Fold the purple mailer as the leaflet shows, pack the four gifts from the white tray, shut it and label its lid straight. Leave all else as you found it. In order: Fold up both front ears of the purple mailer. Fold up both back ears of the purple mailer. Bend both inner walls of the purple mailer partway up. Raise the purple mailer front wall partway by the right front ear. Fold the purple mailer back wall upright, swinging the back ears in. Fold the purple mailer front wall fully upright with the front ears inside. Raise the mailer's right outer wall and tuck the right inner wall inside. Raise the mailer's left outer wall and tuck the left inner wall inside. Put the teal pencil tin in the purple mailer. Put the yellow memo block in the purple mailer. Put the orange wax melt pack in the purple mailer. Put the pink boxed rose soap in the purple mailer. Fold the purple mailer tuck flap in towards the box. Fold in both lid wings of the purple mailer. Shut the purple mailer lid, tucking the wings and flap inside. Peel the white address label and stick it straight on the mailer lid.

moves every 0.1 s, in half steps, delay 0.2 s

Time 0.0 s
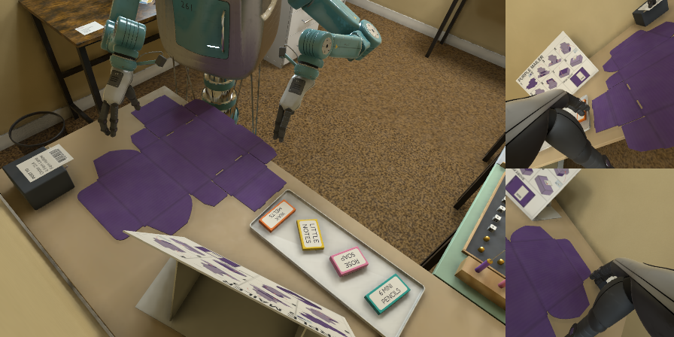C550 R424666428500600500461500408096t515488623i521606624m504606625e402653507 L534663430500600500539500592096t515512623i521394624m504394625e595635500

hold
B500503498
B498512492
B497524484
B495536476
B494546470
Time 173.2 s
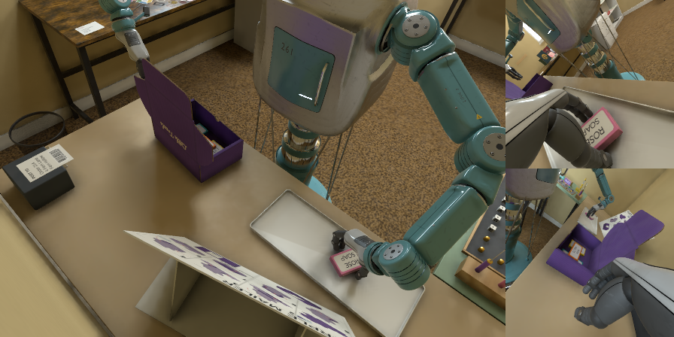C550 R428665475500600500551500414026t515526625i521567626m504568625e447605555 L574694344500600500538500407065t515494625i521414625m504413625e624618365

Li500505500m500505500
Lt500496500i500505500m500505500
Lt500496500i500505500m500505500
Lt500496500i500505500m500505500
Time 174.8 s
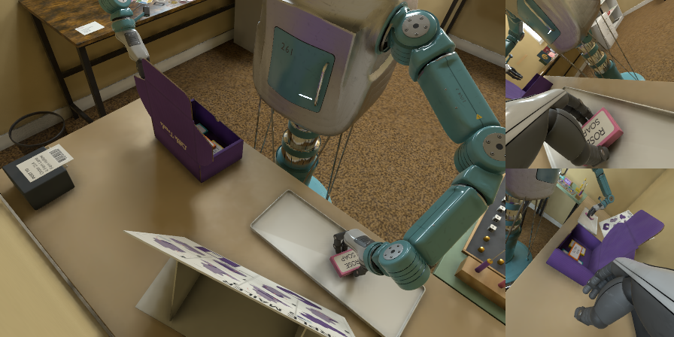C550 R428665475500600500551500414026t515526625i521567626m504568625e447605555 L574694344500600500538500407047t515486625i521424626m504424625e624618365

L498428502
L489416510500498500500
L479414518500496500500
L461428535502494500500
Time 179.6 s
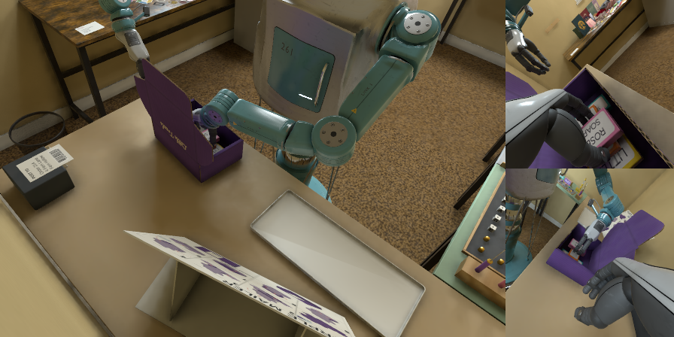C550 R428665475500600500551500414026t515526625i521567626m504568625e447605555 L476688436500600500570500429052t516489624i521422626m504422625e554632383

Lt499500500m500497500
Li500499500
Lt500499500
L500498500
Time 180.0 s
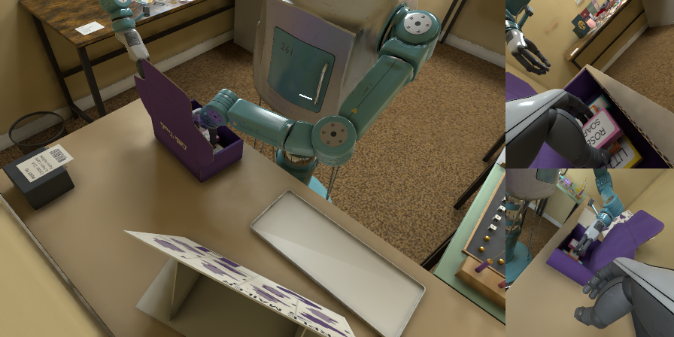C550 R428665475500600500551500414026t515526625i521567626m504568625e447605555 L476688436500600500570500429059t515490624i521416626m504417625e554632383

L500494500
L500484500
L500478500e497482492
L500474500
L500464500
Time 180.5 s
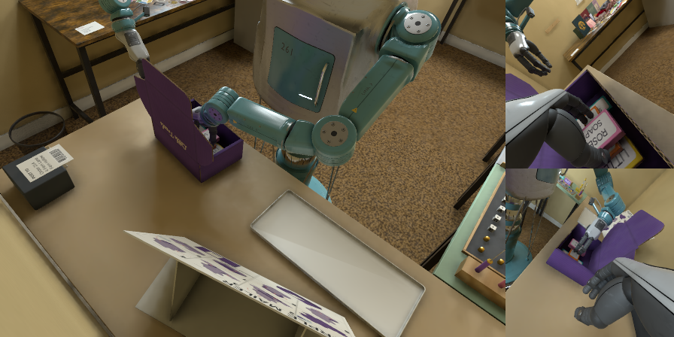C550 R428665475500600500551500414026t515526625i521567626m504568625e447605555 L476685436500600500570500429059t515490624i521416626m504417625e554631382

L500446500500498500500
L500432498500490502500
L501426494501480506500
L502434489501470508500
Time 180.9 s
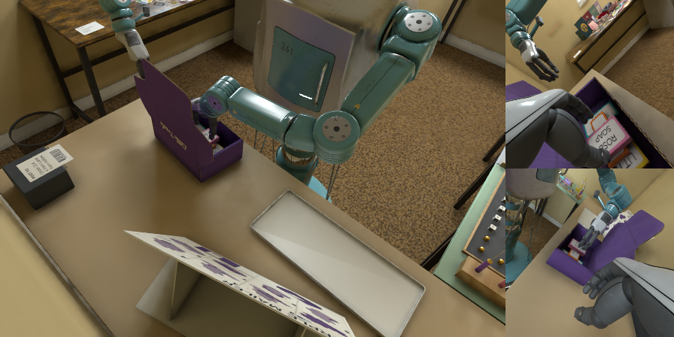C550 R428665475500600500551500414026t515526625i521567626m504568625e447605555 L476674436499600500572501431059t515490624i521416626m504417625e553625379

L502446489504466510500
L503458491502466510500
L503464491502466510500
L503466491502464510500
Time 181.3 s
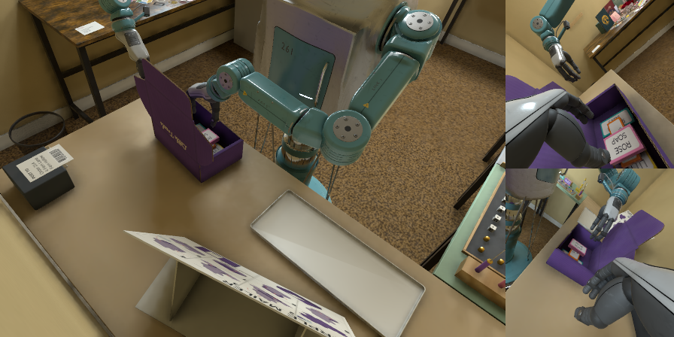C550 R428665475500600500551500414026t515526625i521567626m504568625e447605555 L476663434493600501584506446059t515490624i521416626m504417625e556623376

L503464491504464510500
L503464491504464510500
L503466491502464510500e498498500
L501466492502464510500
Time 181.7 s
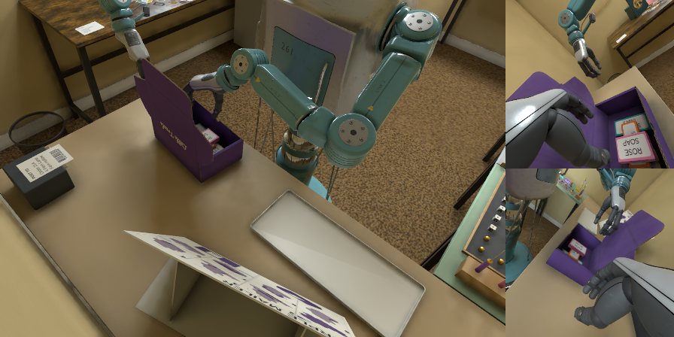C550 R428665475500600500551500414026t515526625i521567626m504568625e447605555 L477656432486599500594513470059t515490624i521416626m504417625e558623375

L501466492502464510500
L503466491502466510500
L503464491502466510500
L503464491502464510500
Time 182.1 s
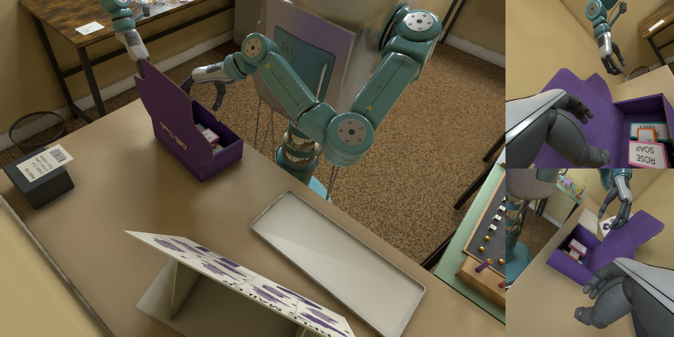C550 R428665475500600500551500414026t515526625i521567626m504568625e447605555 L477648430479598497598521496059t515490624i521416626m504417625e557623375

L501466494502464510500
L501466494502464510500
L503466491502466510500
L503474493501474506500
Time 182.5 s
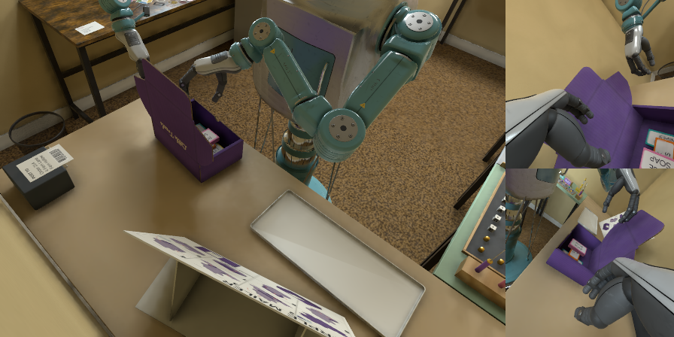C550 R428665475500600500551500414026t515526625i521567626m504568625e447605555 L477641428473596492594528521059t515490624i521416626m504417625e553624378

L501488496500486502500
hold
hold
L500500500
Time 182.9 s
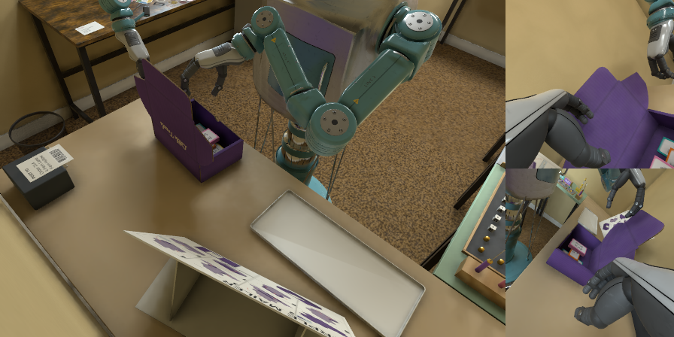C550 R428665475500600500551500414026t515526625i521567626m504568625e447605555 L477636427471595489588531536059t515490624i521416626m504417625e549623382

hold
R500490500e502496502 L498490502e502508512
R500472500e504490501 L500474502e507516527
R500456502e507486503 L500456502e510512537
R500448502e508484501 L502448502e509504541
R500448500e508484501 L500448500e509496539
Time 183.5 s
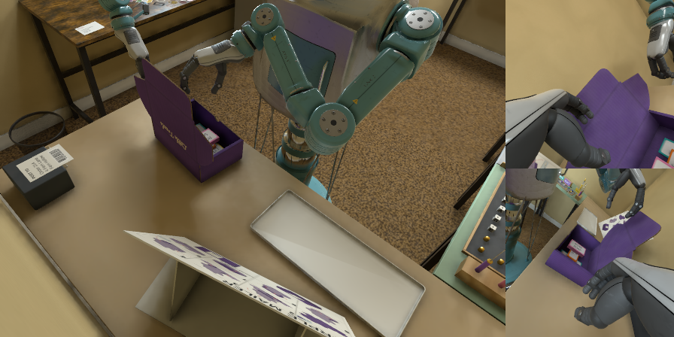C550 R428662475500600500551500414026t515526625i521567626m504568625e447604555 L477633427471595489588531536059t515490624i521416626m504417625e549624384

R500454500e508486499 L500454500e510492535
R500460500e508486497 L500458498e512488533
R500462500e507488495 L500462498e512490536
R500470498e509490492 L498472500e516496538
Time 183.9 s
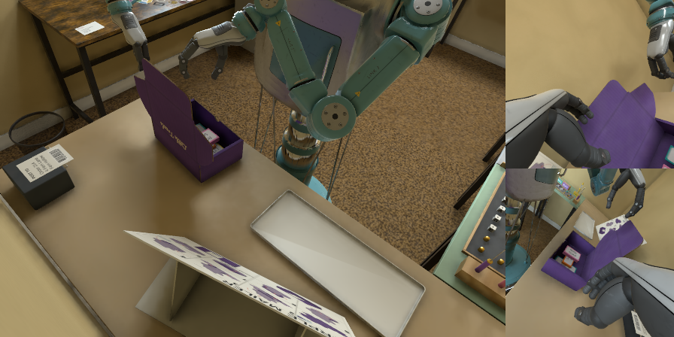C550 R428651476500600500551500414026t515526625i521567626m504568625e448601555 L477623427471595489588531535059t515490624i521416626m504417625e551624392

Re507502493 L498488500e514510536
Le506514523
hold
L500498498
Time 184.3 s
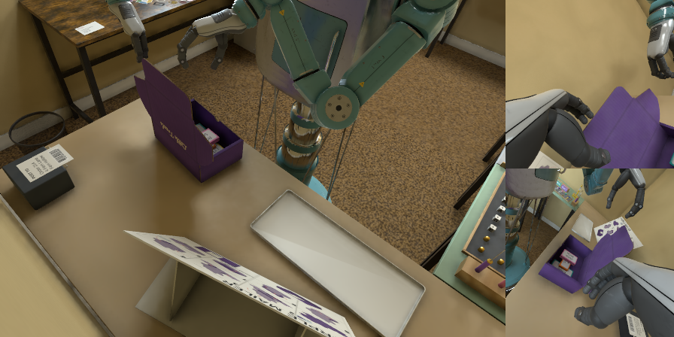C550 R428645475500600500551500414026t515526625i521567626m504568625e450599554 L477617427471595489588531536059t515490624i521416626m504417625e554623400

hold
hold
B498497504
B492487518
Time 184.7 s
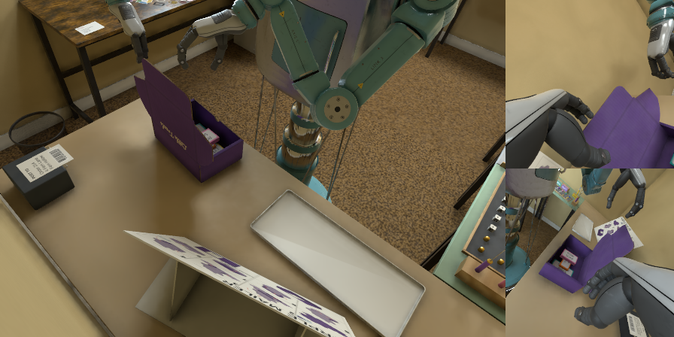C550 R428645475500600500551500414026t515526625i521567626m504568625e450600554 L477617427471595489588531536059t515490624i521416626m504417625e554624401

B484474535
B479465545
B480466544
B486476532
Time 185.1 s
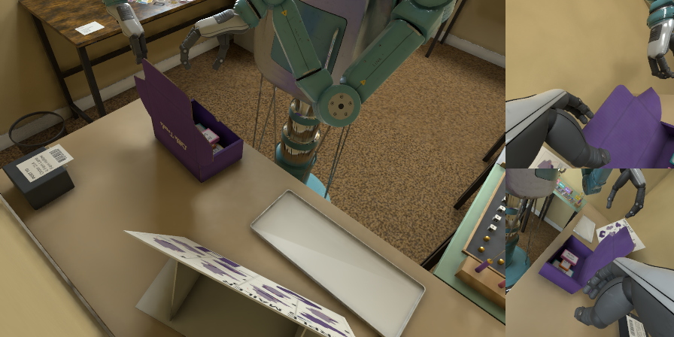C550 R427645474500600500556500417026t515526625i521567626m504568625e445600554 L479617427472595487586531540059t515490624i521416626m504417625e557624407

B494490514
hold
hold
hold
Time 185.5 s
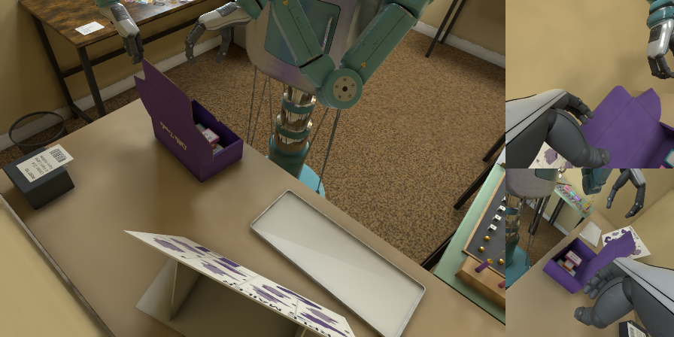C550 R424645473500600500564500423026t515526625i521567626m504568625e434600554 L480617433473595484582531548059t515490624i521416626m504417625e560624419

hold
hold
hold
L481500483500494500500t500497500i500503500m500503500e493478483
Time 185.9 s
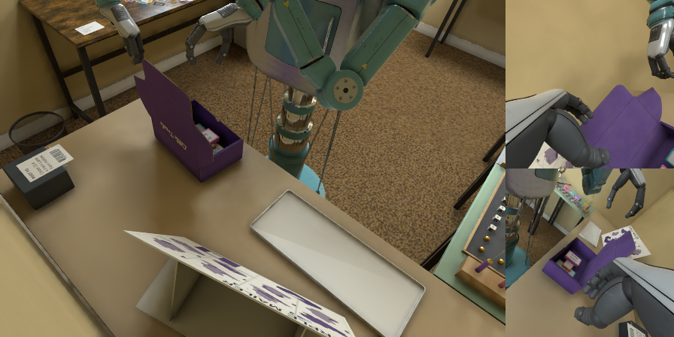C550 R424645473500600500563500423026t515526625i521567626m504568625e435600554 L480617432473595484582531548059t515490624i521416626m504417625e560624418

L458498466498486502500t500491500i500508500m500509500e485456468
L448498456498482502500t500488500i500512500m500512500e480444465
L450500458498484502500t500489500i500512500m500512500e481444471
L455502461498484502500t500492500i500506500m500505500e484446474
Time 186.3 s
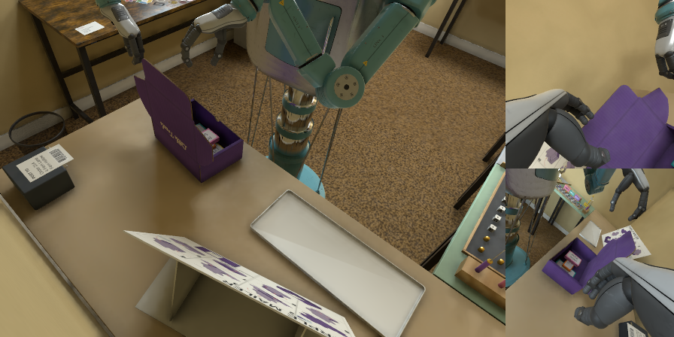C550 R424645473500600500563500423026t515526625i521567626m504568625e435599554 L476617428474595483579532552053t515487624i521419626m504420625e558619415

L457506463499486504500t500497500i500504500m500504500e485450480
L463514470499488504500t500501500m500501500e489460486
L472522476496490503500t500497499i500505499m500503499e492472489
L486530488496496503500t500498500i500501500m500501500e500482490
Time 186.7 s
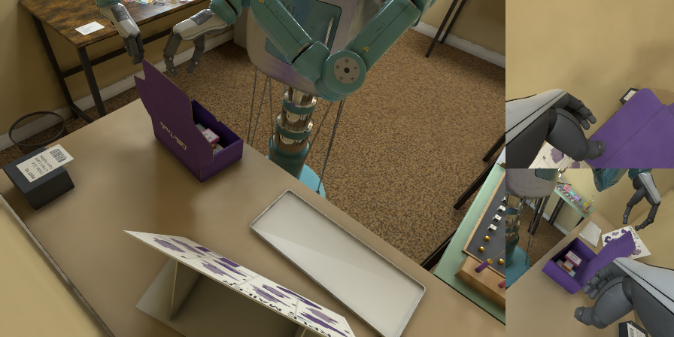C550 R424645473500600500563500423026t515526625i521567626m504568625e435599554 L466617420474594479572533561031t515476625i521430626m504430625e554608410

L495534497t500497499i500502499e508490487
L500536500499500504500t500499500i500499500e508490487
L500536500i500499500e506492489
L500520500e505494493
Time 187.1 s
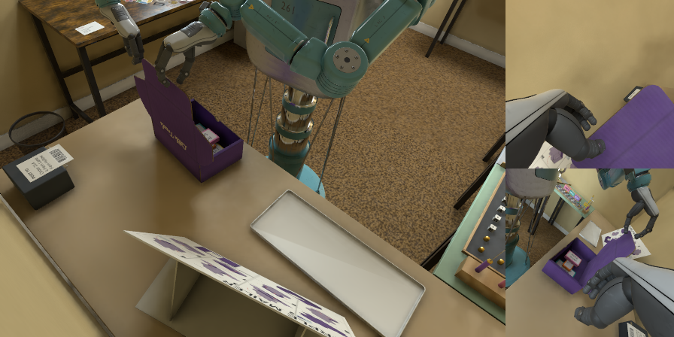C550 R424645473500600500563500423026t515526625i521567626m504568625e435600554 L462624416474593476569536563027t515474624i521433625m504432625e554603407

hold
hold
L500500500
hold
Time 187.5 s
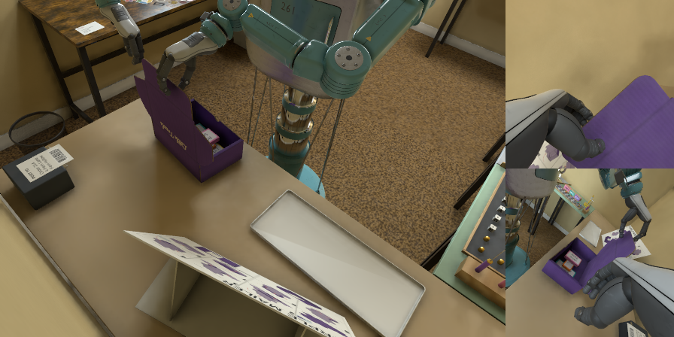C550 R424645473500600500563500423026t515526625i521567626m504568625e435599554 L462628416472593475568537563027t515474624i521432625m504432625e555602406

Lt500496500i500505500m500505500
hold
Lt500496500i500505500m500506500
Lt500497500i500505500m500506500
Lt500497500i500505500m500506500
Lt500497500i500505500m500506500
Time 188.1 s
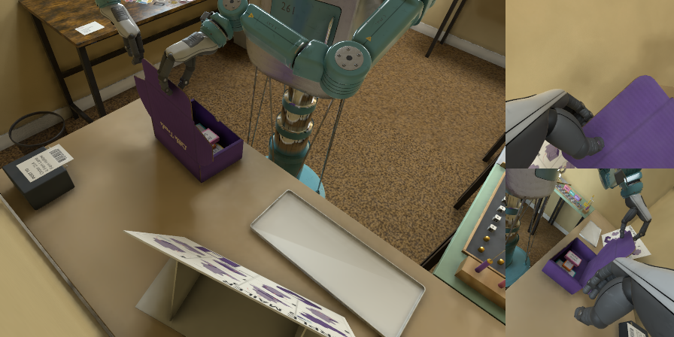C550 R424645473500600500563500423026t515526625i521567626m504568625e435600554 L462628416472593475568537563019t516471624i521437625m504437626e555602406

Lt500497500i500505500m500506500
Lt499496500i500505500m500506500
Li500505500m500506500
Lt500496500i500506499
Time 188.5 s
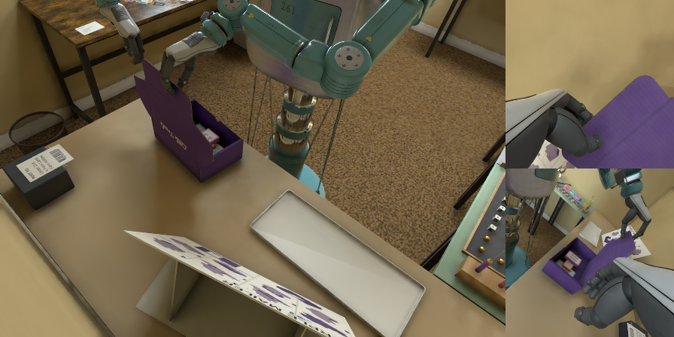C550 R424645473500600500563500423026t515526625i521567626m504568625e435600554 L462628416472593475568537563009t516467624i521442626m504444626e555602406

Lt500496500
Lt500498499i500502499m500502498
Lt501494498i499503499m501504498
Lt501489496i499506497m501505497
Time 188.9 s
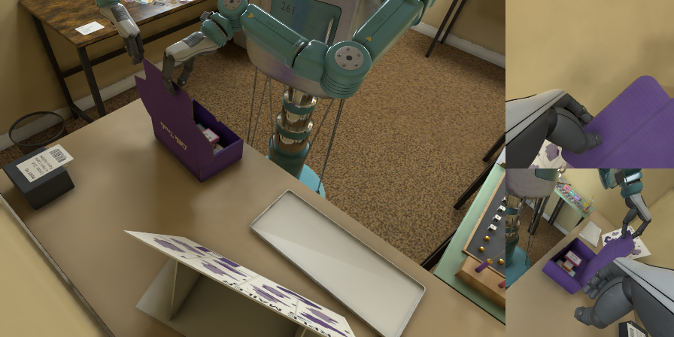C550 R424645473500600500563500423026t515526625i521567626m504568625e435600554 L462628416473593475569537563000t515464624i521449625m504449626e555602406

hold
Lt501489497i500506498m500505498
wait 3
L514504512488500512500
L526508524478500524500
L531512529472500529500
L529518526472498529500
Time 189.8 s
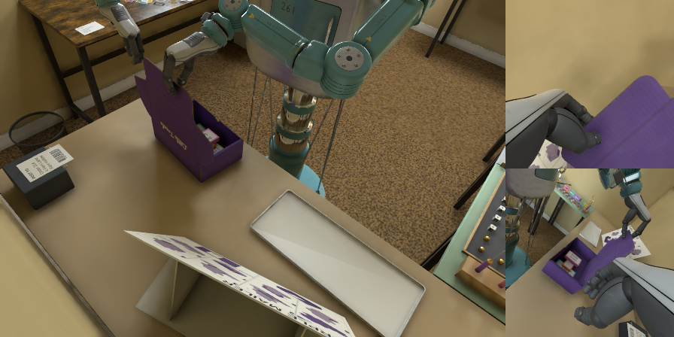C550 R424645473500600500563500423026t515526625i521567626m504568625e435600554 L463628417470591472567541561000t515463624i521449625m504449626e556603406

L524524524474498529500e513528506
L522528521474500529500
L519534517472500527500
L516540513472500527500t502492497i499508496m501507496
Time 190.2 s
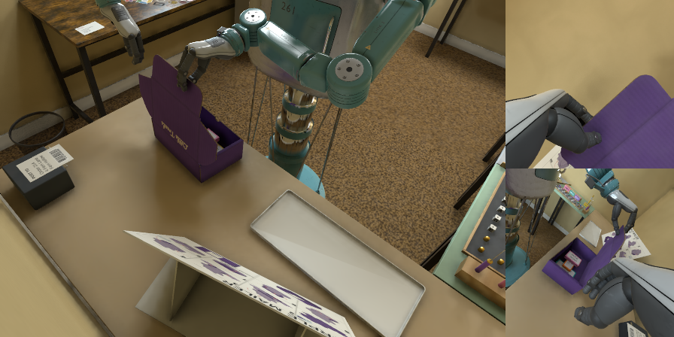C550 R424645473500600500563500423026t515526625i521567626m504568625e435600554 L468629422452576456555565552000t515462624i522448625m504449626e559610406

L512546510474500527500
L510546509474500529500t501495498i499510496m500509495e515552532
L507546505474500529500e523562539
L507548503474500527500e519558543
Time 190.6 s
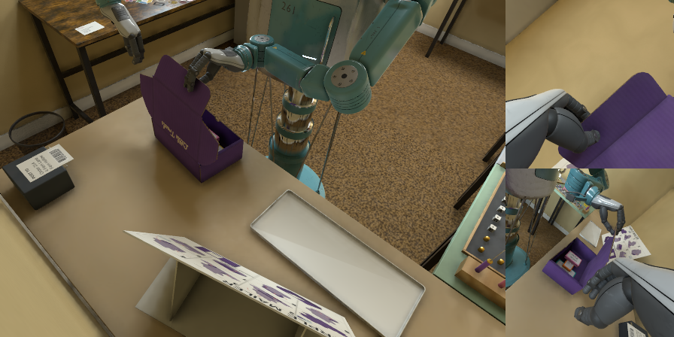C550 R424645473500600500563500423026t515526625i521567626m504568625e435600554 L472634425436551442537586535000t515459622i522446625m505447627e562619411

L504548501472498527500e514552546
L500548498472498527500e511550553
L497548494474500527500e508548560
L494548491474500527500t501495498i498510496m502508496e499540567
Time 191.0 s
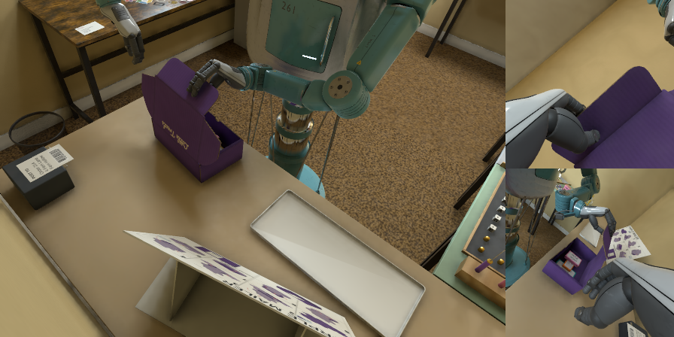C550 R424645473500600500563500423026t515526625i521567626m504568625e435599554 L473639427429527435519596519000t515459622i522446626m503446627e565627417

L492550489476500524500t501495499e486532575
L492548489477500522500i498511496m502510496e473522584
L495534493486500512500e478512562
L497524496
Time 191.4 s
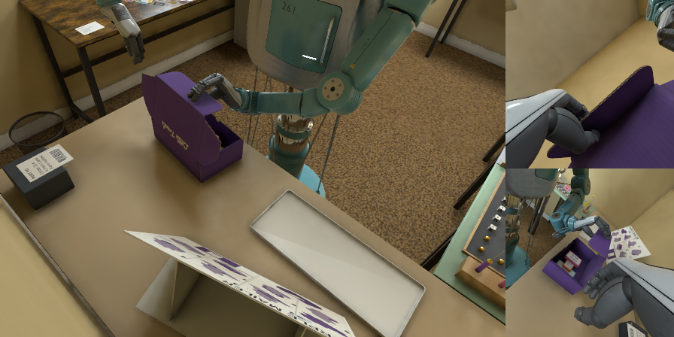C550 R425645473500600500563500423026t515526625i521567626m504568625e435600554 L472644426426498432498600499000t515459622i522444626m503443628e564635430

hold
hold
hold
L498502498500500500500
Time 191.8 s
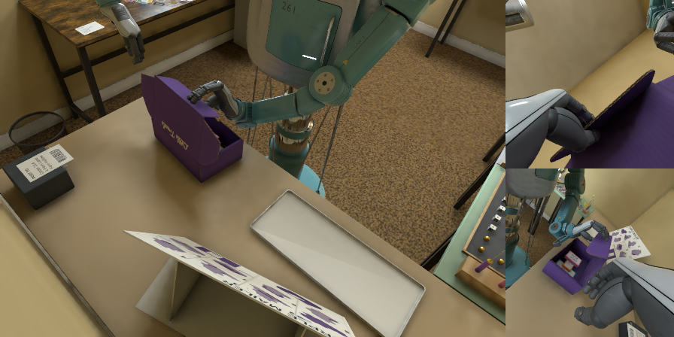C550 R425645473500600500563500423026t515526625i521567626m504568625e435599554 L472646426427487433490599492002t516458623i522441627m504440629e561636438

hold
hold
hold
hold
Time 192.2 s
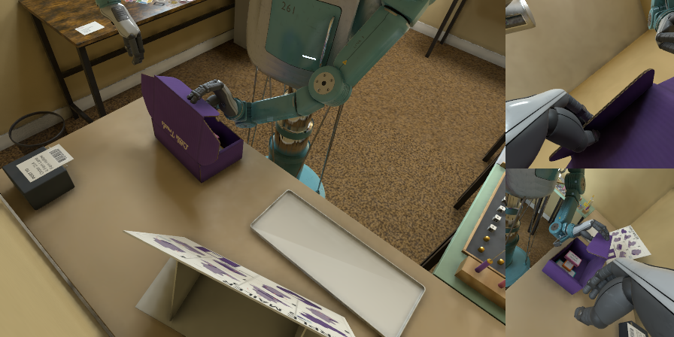C550 R424645473500600500563500423026t515526625i521567626m504568625e435599554 L472645426427486433489599491001t516458623i522443627m504442629e561636438

L498500500500500500500
hold
L498504498t501493497i499511496m501510495
hold
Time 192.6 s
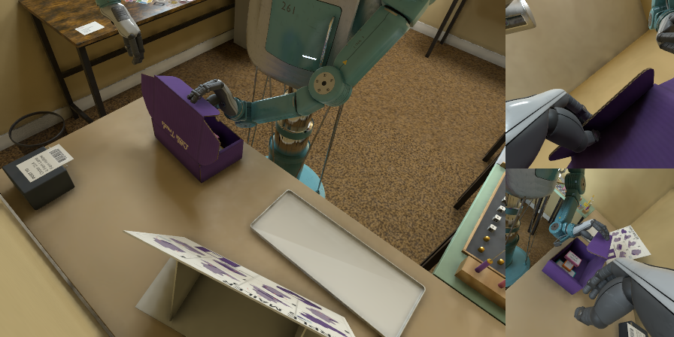C550 R424645473500600500563500423026t515526625i521567626m504568625e435599554 L472645426427485433488599491000t515459623i522444626m504443628e561636438

Rt500499500i500501500m500501500 Lt501494498i499509497m500508497
R497500496499510494500t500498500i500502500m500502500 L497514496503500495500t500498499i499504499m500503499
R499500494498524488500 L497522496507500491500t500501500i499500500m500500501
R499500492497530484500 L504512501512500484500t500502500i500500499m501500499e534516484
R499498492497532482500 L513488508517498479500t500503501i500501499m501502499e561524465
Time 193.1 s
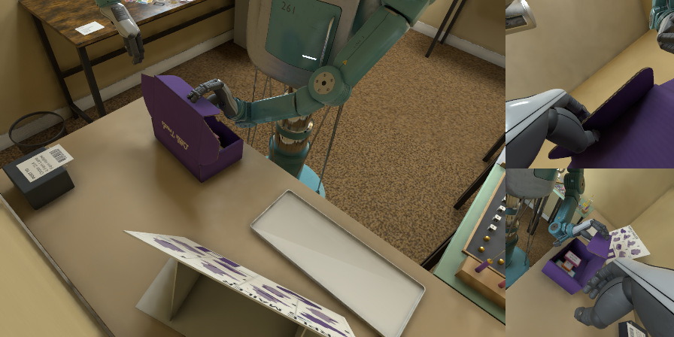C550 R424645473502600500561499421027t515526624i521568626m504568625e435599554 L472645426427486433489599491001t516458623i522443627m503442629e561636438

R498498490497532482500 L528472522521500478500t500503501i500502499m500502498e578528467
R499498492497532482500 L540466532521500478500t500505501i500499499m500499498e577526475
R499498494497532484500 L548468531523502478500t500512501i499492498m500491498
R499498494497532484500 L548470520527504477500t500515501i499487498m500488497
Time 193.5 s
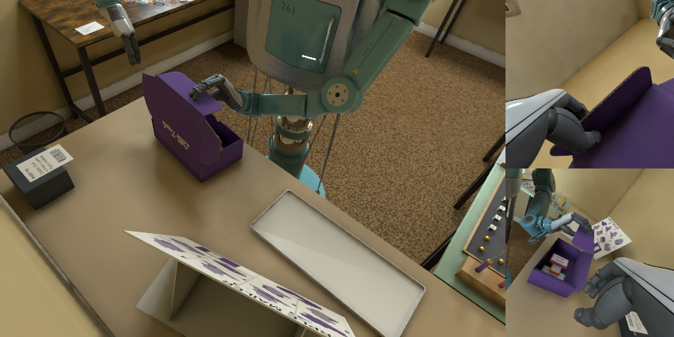C550 R425645471513599496541491409030t515525624i521569626m504569625e436599557 L475644428427502432501600502007t515461623i522439627m504439629e572640433

R501498492495530483500 L546476494532506483500t500511500i499488497m500493497
R501500494495530483500 L541484469534508486500t500505500i499494499m500498498
R499500494497532484500 L537488453535508490500i500501500m500501499
R499498494497532484500 L536490447535508492500i500504501m500501500
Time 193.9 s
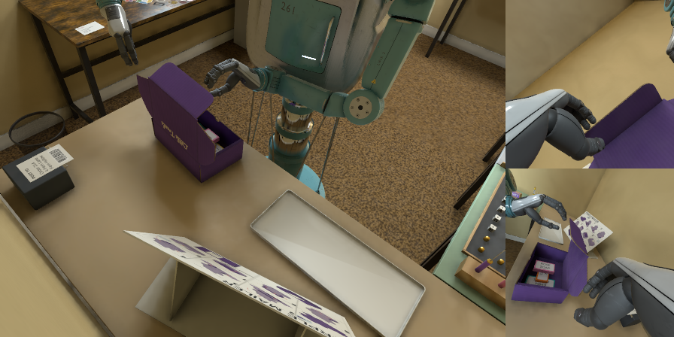C550 R425644469524597489518485403030t515525624i521569626m504569625e437598561 L484638432427527437517596521031t515474624i521428625m504429626e586643428

R501498492497532482500 L536492447535510492500e555478454
R501500494497532482500 L536492447537510492500e555470450
R501500494497530484500 L534490446537508492500e553466453
R501498494495530485500 L532492446537508490500e551464455
